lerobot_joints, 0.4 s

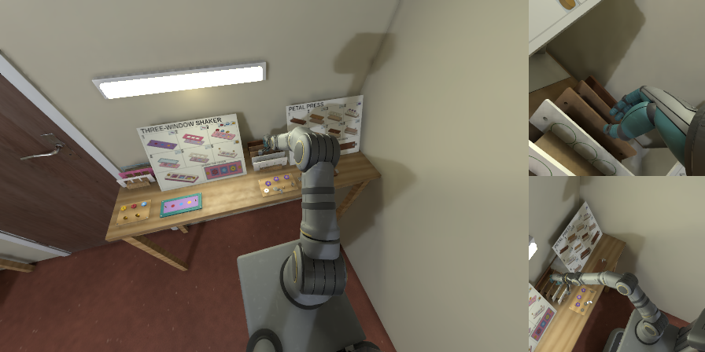R joints 18 48 13 85 -9 -3 -4, 671 -54 907, 24 0 -97, 97 0 24, 18, tips 13 24 105, 18 55 106, 3 55 105. Torso joints 577. Base. Camera 13 139 1543, 59 -16 -79, -26 -96 0
{"j1.pos": 17.7, "j2.pos": 48.5, "j3.pos": 13.1, "j4.pos": 85.0, "j5.pos": -8.8, "j6.pos": -3.0, "j7.pos": -4.4, "grip.pos": 22, "thumb_x.pos": 12.8, "thumb_y.pos": 24.2, "thumb_z.pos": 104.7, "index_x.pos": 17.7, "index_y.pos": 54.7, "index_z.pos": 105.7, "middle_x.pos": 3.5, "middle_y.pos": 54.6, "middle_z.pos": 105.4, "t1.pos": 577.3, "forward.pos": 0.0, "left.pos": 0.0, "turn_left.pos": 0.0}

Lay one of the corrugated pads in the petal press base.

{"j1.pos": 17.6, "j2.pos": 50.4, "j3.pos": 13.0, "j4.pos": 83.8, "j5.pos": -9.0, "j6.pos": -3.8, "j7.pos": -4.6, "grip.pos": 22, "thumb_x.pos": 12.7, "thumb_y.pos": 24.3, "thumb_z.pos": 104.7, "index_x.pos": 17.7, "index_y.pos": 54.7, "index_z.pos": 105.7, "middle_x.pos": 3.5, "middle_y.pos": 54.7, "middle_z.pos": 105.5, "t1.pos": 577.2, "forward.pos": 0.0, "left.pos": -0.1, "turn_left.pos": 0.0}
